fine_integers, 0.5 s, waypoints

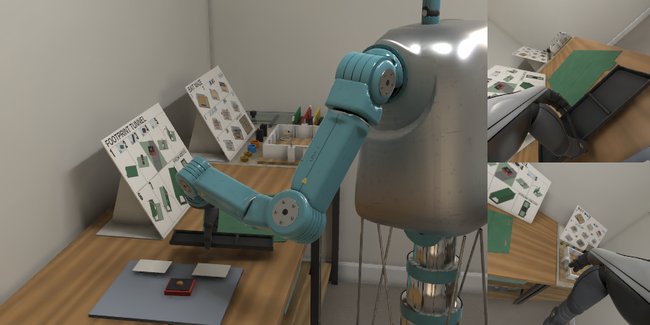R 441 -316 252, 0 0 -100, 100 0 0, 96, tips 15 -12 123, 21 106 124, 4 106 125. L 425 326 52, 3 1 -100, -63 78 -2, 63, tips 15 -8 124, 21 -86 126, 4 -86 125. Base. Camera -674 1331 733, 66 -68 -32, -72 -69 -3
44134,-31634,25201,22206,22212,-21,9600,1503,-1200,12308,2122,10562,12426,404,10631,12533,42498,32614,5230,-10329,29304,-59,6294,1542,-804,12429,2105,-8592,12567,395,-8603,12535,0,0,0

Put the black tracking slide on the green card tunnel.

44129,-31637,25208,22207,22217,-6,9600,1500,-1198,12308,2123,10560,12426,403,10630,12534,50252,14709,5000,-11456,28807,-64,4845,1608,-2299,12336,2086,-7558,12544,397,-7984,12490,-25,12,3
